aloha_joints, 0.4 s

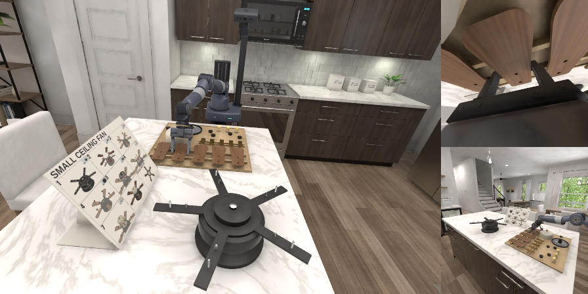R joints 16 78 21 10 52 160, 823 -192 34, 50 0 -87, 1 100 0, 71. Torso joints 560. Base. Camera 1820 -11 614, -88 2 -47, -1 100 7
[0.286, 1.363, 0.364, 0.176, 0.913, 2.799, 0.64, 0.560, 0.000, 0.000, 0.000]

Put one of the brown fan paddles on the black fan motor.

[0.285, 1.364, 0.361, 0.175, 0.914, 2.800, 0.46, 0.560, 0.000, 0.000, 0.000]
